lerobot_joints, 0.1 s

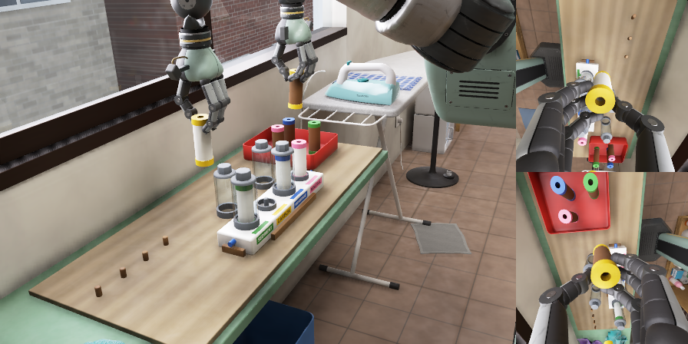R joints 128 35 -128 102 -70 27 -28, 543 -232 1116, 0 1 -100, -100 1 0, 26, tips 0 -18 143, 23 22 147, 0 25 147, -23 3 140. L joints 123 28 -120 98 -73 26 -24, 551 175 1117, 0 1 -100, 100 0 0, 24, tips 0 18 143, 23 -22 147, 0 -23 147, -23 -3 141. Torso joints 807. Base. Camera -43 979 1424, 47 -79 -39, -87 -49 -6
{"right_j1.pos": 127.9, "right_j2.pos": 35.2, "right_j3.pos": -127.6, "right_j4.pos": 101.7, "right_j5.pos": -69.7, "right_j6.pos": 26.8, "right_j7.pos": -28.2, "right_grip.pos": 21, "right_thumb_x.pos": 0.0, "right_thumb_y.pos": -18.3, "right_thumb_z.pos": 142.8, "right_index_x.pos": 23.0, "right_index_y.pos": 21.8, "right_index_z.pos": 146.8, "right_middle_x.pos": 0.0, "right_middle_y.pos": 25.5, "right_middle_z.pos": 146.7, "right_ring_x.pos": -23.0, "right_ring_y.pos": 2.6, "right_ring_z.pos": 140.2, "left_j1.pos": 123.1, "left_j2.pos": 28.5, "left_j3.pos": -120.5, "left_j4.pos": 98.5, "left_j5.pos": -72.7, "left_j6.pos": 25.9, "left_j7.pos": -23.9, "left_grip.pos": 19, "left_thumb_x.pos": 0.0, "left_thumb_y.pos": 18.5, "left_thumb_z.pos": 143.4, "left_index_x.pos": 23.0, "left_index_y.pos": -21.8, "left_index_z.pos": 147.2, "left_middle_x.pos": 0.0, "left_middle_y.pos": -22.8, "left_middle_z.pos": 147.1, "left_ring_x.pos": -23.0, "left_ring_y.pos": -3.2, "left_ring_z.pos": 141.3, "t1.pos": 807.1, "forward.pos": 0.0, "left.pos": 0.0, "turn_left.pos": 0.0}

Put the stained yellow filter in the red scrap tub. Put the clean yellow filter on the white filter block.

{"right_j1.pos": 126.6, "right_j2.pos": 39.7, "right_j3.pos": -130.4, "right_j4.pos": 98.2, "right_j5.pos": -70.7, "right_j6.pos": 24.9, "right_j7.pos": -36.5, "right_grip.pos": 9, "right_thumb_x.pos": 0.0, "right_thumb_y.pos": 8.7, "right_thumb_z.pos": 128.8, "right_index_x.pos": 23.0, "right_index_y.pos": -2.1, "right_index_z.pos": 136.8, "right_middle_x.pos": 0.0, "right_middle_y.pos": -0.8, "right_middle_z.pos": 137.6, "right_ring_x.pos": -23.0, "right_ring_y.pos": 2.7, "right_ring_z.pos": 139.6, "left_j1.pos": 122.0, "left_j2.pos": 23.6, "left_j3.pos": -116.1, "left_j4.pos": 101.4, "left_j5.pos": -72.1, "left_j6.pos": 25.8, "left_j7.pos": -14.9, "left_grip.pos": 7, "left_thumb_x.pos": 0.0, "left_thumb_y.pos": -6.7, "left_thumb_z.pos": 131.3, "left_index_x.pos": 23.0, "left_index_y.pos": 1.2, "left_index_z.pos": 138.2, "left_middle_x.pos": 0.0, "left_middle_y.pos": 0.2, "left_middle_z.pos": 138.2, "left_ring_x.pos": -23.0, "left_ring_y.pos": -2.6, "left_ring_z.pos": 141.4, "t1.pos": 806.5, "forward.pos": 0.1, "left.pos": -0.1, "turn_left.pos": 0.0}
